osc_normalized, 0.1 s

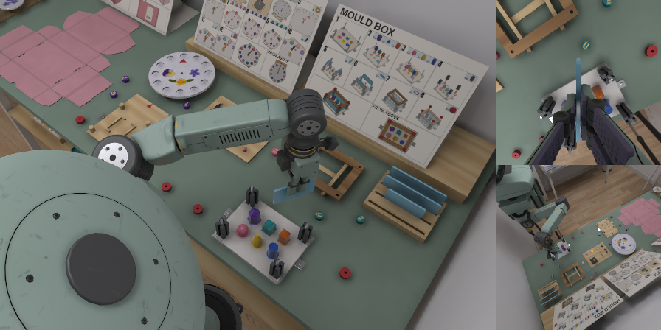R 588 178 173, 1 0 -100, -27 -96 0, 4. Base. Camera 188 -180 987, 35 47 -81, 80 -60 0

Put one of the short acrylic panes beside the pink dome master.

[-0.098, 0.078, 0.008, 0.003, 0.009, 0.117, 0.99, 0.000, 0.000, 0.000]
